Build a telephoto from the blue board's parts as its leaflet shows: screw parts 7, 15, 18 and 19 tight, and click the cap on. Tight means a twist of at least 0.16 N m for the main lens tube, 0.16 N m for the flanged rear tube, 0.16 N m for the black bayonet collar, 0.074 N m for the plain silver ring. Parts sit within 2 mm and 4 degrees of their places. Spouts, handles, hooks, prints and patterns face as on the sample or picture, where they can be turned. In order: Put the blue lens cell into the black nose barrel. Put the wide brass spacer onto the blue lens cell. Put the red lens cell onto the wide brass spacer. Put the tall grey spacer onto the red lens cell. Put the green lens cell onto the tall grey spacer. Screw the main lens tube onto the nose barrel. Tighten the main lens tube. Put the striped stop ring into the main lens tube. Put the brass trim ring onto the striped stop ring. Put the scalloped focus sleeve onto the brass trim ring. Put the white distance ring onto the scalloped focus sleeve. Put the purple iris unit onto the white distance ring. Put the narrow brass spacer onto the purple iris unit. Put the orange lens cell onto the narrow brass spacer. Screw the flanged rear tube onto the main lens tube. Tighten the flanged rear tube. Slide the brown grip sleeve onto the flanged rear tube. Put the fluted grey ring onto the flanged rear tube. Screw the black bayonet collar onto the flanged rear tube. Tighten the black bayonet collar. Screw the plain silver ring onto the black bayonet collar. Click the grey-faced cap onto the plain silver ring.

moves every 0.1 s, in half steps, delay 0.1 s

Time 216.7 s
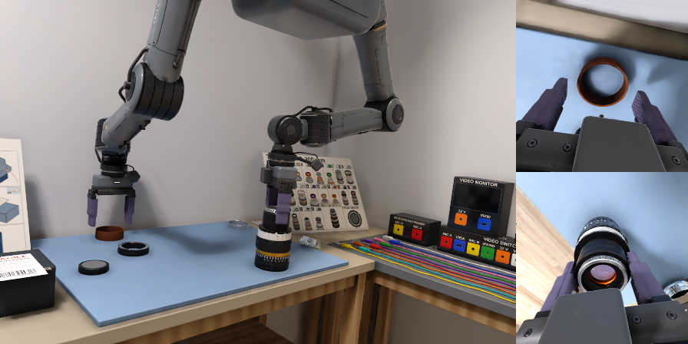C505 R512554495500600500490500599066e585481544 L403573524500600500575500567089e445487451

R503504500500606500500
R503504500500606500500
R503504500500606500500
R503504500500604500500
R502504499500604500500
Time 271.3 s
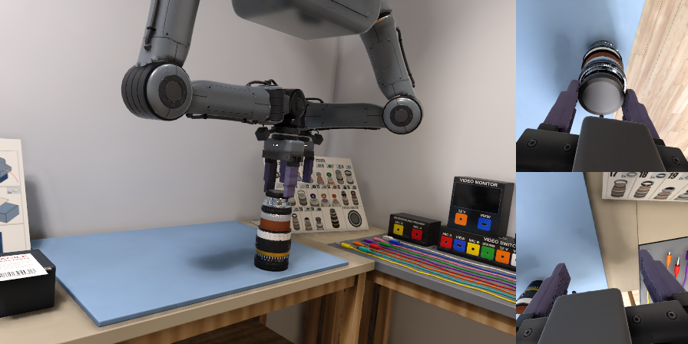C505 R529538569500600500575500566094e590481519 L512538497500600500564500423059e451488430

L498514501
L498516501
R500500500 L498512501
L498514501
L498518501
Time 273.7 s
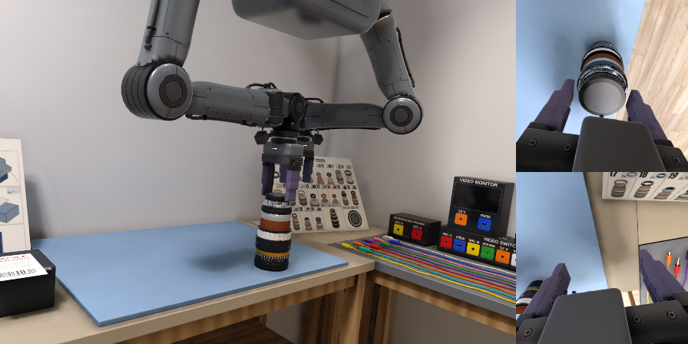C505 R530538569500600500575500566094e590481519 L512539496500600500564500423072e451488430

L472454461
L452452438
L429464431
L415482442
L402496465
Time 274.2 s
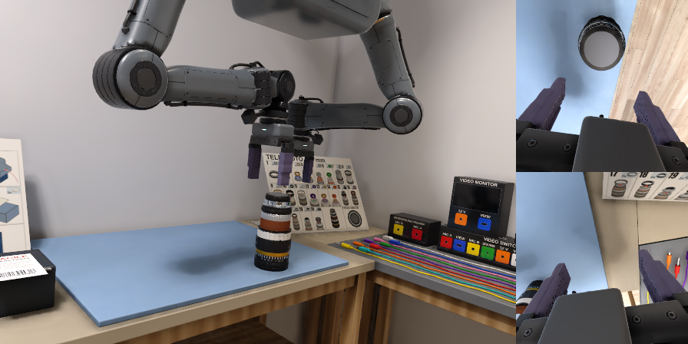C505 R530538569500600500575500566094e590481519 L500528483500600500564500423094e437482414

L397506491e483464425
L399516517
L407522537
L433522537
L458520527
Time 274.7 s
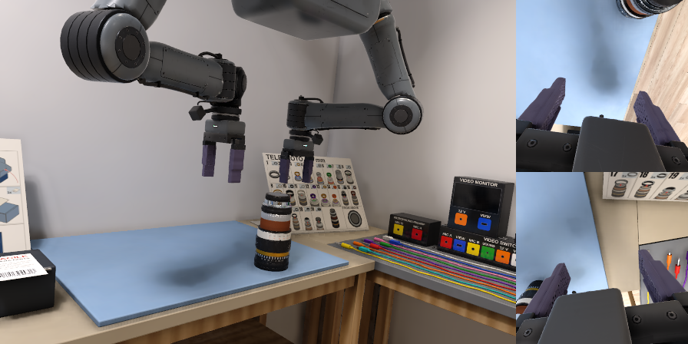C505 R530538569500600500575500566094e590481519 L473531485501600499564499423094e444478401

L479514516
hold
hold
hold
hold
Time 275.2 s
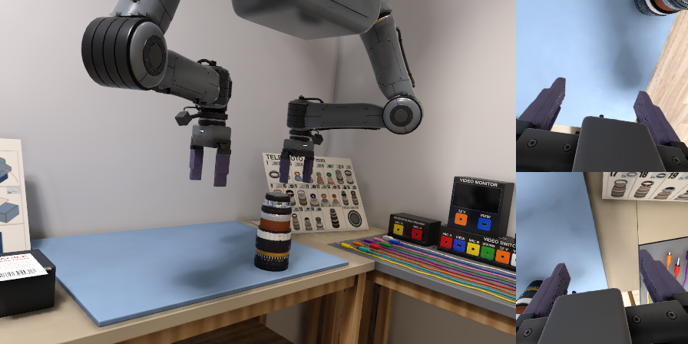C505 R530538569500600500575500566094e590481519 L469534488500600500564500423094e446478401

hold
hold
hold
hold
hold
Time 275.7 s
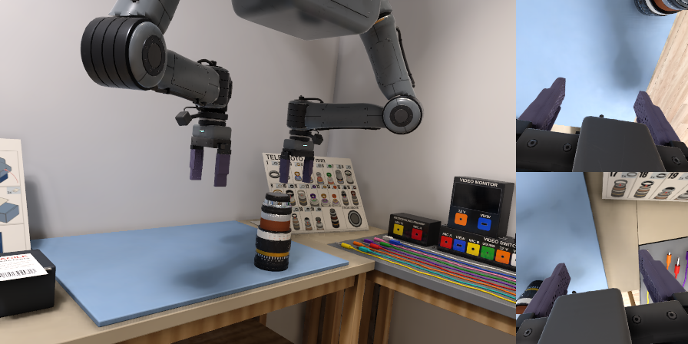C505 R530538569500600500575500566094e590481519 L470534488500600500564500423094e446478401

hold
hold
hold
hold
hold
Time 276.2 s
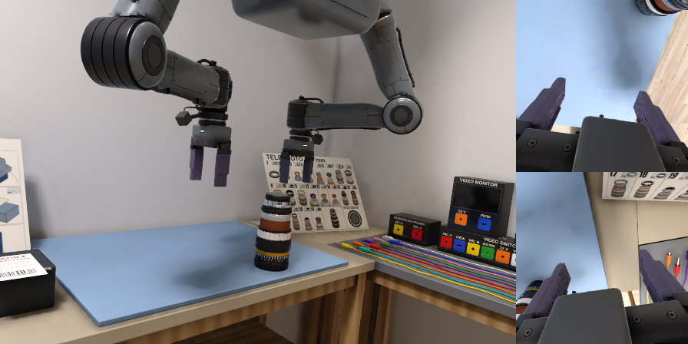C505 R530538569500600500575500566094e590481519 L470534488500600500564500423094e446478401

done
